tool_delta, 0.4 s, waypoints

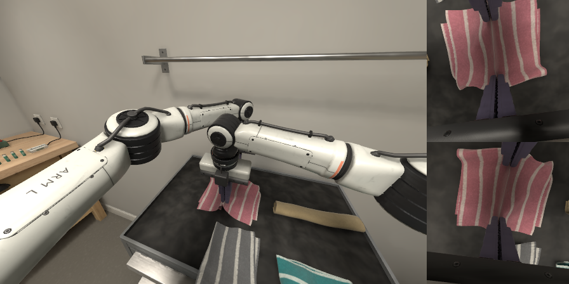R 40 378 324, 6 99 16, 94 0 -33, 2. L 84 376 436, 0 100 -1, -94 0 34, 2. Base. Head 15 28. Camera 1399, 0 47 88, 100 0 0

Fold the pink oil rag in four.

R500500499500500500501 L500500500500500500501 B500500500
